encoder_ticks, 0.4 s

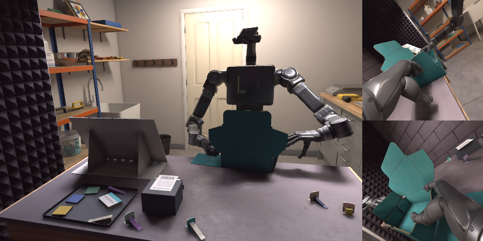R joints 13 25 -20 87 112 -33 -5, 501 -82 975, 6 99 -14, 99 -4 13, 81, tips 24 10 123, 21 106 124, 7 106 125, -10 41 66, -21 39 59. L joints 43 35 -26 63 108 -87 -82, 501 215 979, 2 -48 -88, -3 88 -48, 71, tips 15 -4 125, 21 -89 125, 4 -91 125, -13 -89 121, -28 -94 107. Torso joints 389. Base. Camera 1679 75 1414, -92 -30 -24, -30 95 -4
2198,2327,1820,3038,3317,1668,1991,81,24,10,123,21,106,124,7,106,125,-10,41,66,-21,39,59,2535,2449,1749,2768,3281,1052,1113,71,15,-4,125,21,-89,125,4,-91,125,-13,-89,121,-28,-94,107,389,0,0,2048

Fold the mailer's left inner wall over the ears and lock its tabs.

2195,2327,1813,3023,3315,1665,2001,83,16,6,123,21,106,124,-2,104,125,-10,41,66,-21,39,59,2499,2390,1793,2727,3348,1058,1061,54,15,-10,124,21,-79,125,4,-81,125,-12,-81,121,-27,-82,110,389,0,0,2048
